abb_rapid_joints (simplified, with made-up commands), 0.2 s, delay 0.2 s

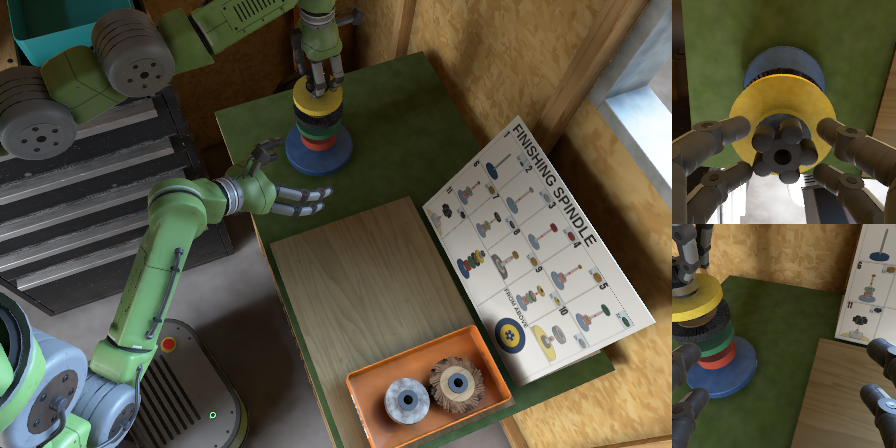R joints -30 -47 80 85 133 75 -85, 548 -42 239, 86 5 -50, 6 -100 0, 116, tips 18 -66 147, 18 66 147, -18 66 147, -18 -66 147. L joints -8 68 23 13 133 130 -141, 705 109 245, 0 0 -100, -21 -98 0, 45, tips 19 30 146, 18 -31 146, -18 -31 146, -18 30 146. Torso joints 730. Base. Camera 283 -482 1073, 28 34 -90, 80 -60 2
T_ROB_R: MoveAbsJ [-29.8,-46.6,80.2,85.2,133.5,75.3,-85.5], v10, fine, tool0;
T_ROB_R: g_MoveTo 115.8;
T_ROB_R: Set_thumb [18.4,-65.6,146.8];
T_ROB_R: Set_index [18.4,66.2,147.0];
T_ROB_R: Set_middle [-18.4,65.5,147.1];
T_ROB_R: Set_ring [-18.4,-65.8,147.2];
T_ROB_L: MoveAbsJ [-8.2,68.3,22.6,12.5,132.7,130.2,-141.0], v10, fine, tool0;
T_ROB_L: g_MoveTo 45.2;
T_ROB_L: Set_thumb [18.6,29.9,146.3];
T_ROB_L: Set_index [18.4,-31.3,146.3];
T_ROB_L: Set_middle [-18.4,-31.1,146.3];
T_ROB_L: Set_ring [-18.4,30.2,146.2];
Set_torso [729.7];
Set_base [0.0,0.0,0.0];

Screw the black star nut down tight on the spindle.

T_ROB_R: MoveAbsJ [-29.8,-46.6,80.2,85.3,133.5,75.3,-85.4], v10, fine, tool0;
T_ROB_R: Set_thumb [18.4,-65.6,146.9];
T_ROB_R: Set_index [18.4,66.3,146.9];
T_ROB_R: Set_middle [-18.4,65.6,147.0];
T_ROB_R: Set_ring [-18.4,-65.9,147.1];
T_ROB_L: MoveAbsJ [-8.3,67.7,15.9,24.3,127.4,137.8,-90.7], v300, fine, tool0;
T_ROB_L: g_MoveTo 45.1;
T_ROB_L: Set_thumb [18.6,29.8,145.8];
T_ROB_L: Set_index [18.4,-30.4,146.0];
T_ROB_L: Set_middle [-18.4,-30.8,146.3];
T_ROB_L: Set_ring [-18.4,30.8,146.2];
Set_base [0.2,0.0,0.0];
